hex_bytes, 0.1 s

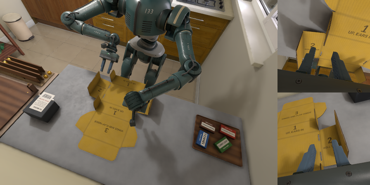R -165 636 583, -26 59 -77, -95 -1 31, 36. L 37 630 328, 11 93 36, -95 -1 31, 36. Base. Camera 762, 7 83 56, 100 -8 0

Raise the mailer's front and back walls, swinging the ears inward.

7827B67BE80B9417FFAC387A81B8378027A1801AC3800800800
